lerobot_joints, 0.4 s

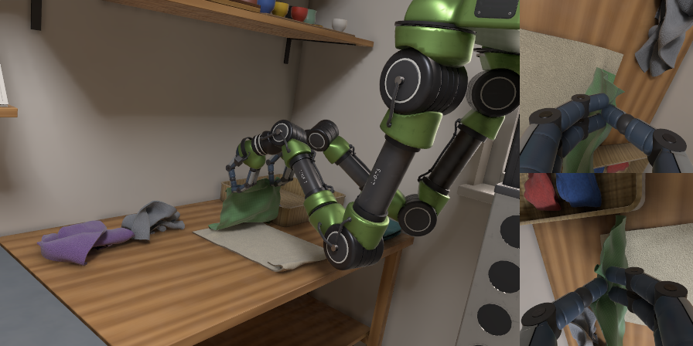R joints -27 12 115 -26 -68 -156, 606 -34 171, 40 1 -92, -92 2 -40, 0, tips 0 -8 143, 12 8 144, -12 9 144. L joints -15 9 120 -23 -69 -155, 607 135 172, 40 0 -92, 90 21 39, 0, tips 0 4 142, 12 -6 145, -12 -6 145. Torso joints 588. Base. Camera -286 1085 533, 63 -74 -23, -73 -67 13
{"right_j1.pos": -26.8, "right_j2.pos": 12.5, "right_j3.pos": 114.7, "right_j4.pos": -26.2, "right_j5.pos": -68.3, "right_j6.pos": -156.1, "right_grip.pos": 0, "right_thumb_x.pos": 0.0, "right_thumb_y.pos": -7.6, "right_thumb_z.pos": 142.5, "right_index_x.pos": 11.5, "right_index_y.pos": 7.9, "right_index_z.pos": 144.4, "right_middle_x.pos": -11.5, "right_middle_y.pos": 8.6, "right_middle_z.pos": 144.4, "left_j1.pos": -15.1, "left_j2.pos": 8.8, "left_j3.pos": 120.0, "left_j4.pos": -22.6, "left_j5.pos": -69.2, "left_j6.pos": -155.2, "left_grip.pos": 0, "left_thumb_x.pos": 0.0, "left_thumb_y.pos": 3.7, "left_thumb_z.pos": 142.0, "left_index_x.pos": 11.5, "left_index_y.pos": -6.2, "left_index_z.pos": 145.0, "left_middle_x.pos": -11.5, "left_middle_y.pos": -5.9, "left_middle_z.pos": 144.9, "t1.pos": 587.7, "forward.pos": 0.0, "left.pos": 0.0, "turn_left.pos": 0.0}

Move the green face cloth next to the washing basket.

{"right_j1.pos": -28.3, "right_j2.pos": 8.6, "right_j3.pos": 115.5, "right_j4.pos": -26.1, "right_j5.pos": -72.2, "right_j6.pos": -153.8, "right_grip.pos": 0, "right_thumb_x.pos": 0.0, "right_thumb_y.pos": 6.2, "right_thumb_z.pos": 135.5, "right_index_x.pos": 11.5, "right_index_y.pos": -3.1, "right_index_z.pos": 139.4, "right_middle_x.pos": -11.5, "right_middle_y.pos": -2.7, "right_middle_z.pos": 139.5, "left_j1.pos": -15.7, "left_j2.pos": 4.2, "left_j3.pos": 121.2, "left_j4.pos": -21.1, "left_j5.pos": -71.8, "left_j6.pos": -155.6, "left_grip.pos": 0, "left_thumb_x.pos": 0.0, "left_thumb_y.pos": -8.8, "left_thumb_z.pos": 135.7, "left_index_x.pos": 11.5, "left_index_y.pos": 6.1, "left_index_z.pos": 139.4, "left_middle_x.pos": -11.5, "left_middle_y.pos": 5.3, "left_middle_z.pos": 139.4, "t1.pos": 587.7, "forward.pos": 0.0, "left.pos": 0.0, "turn_left.pos": 0.0}
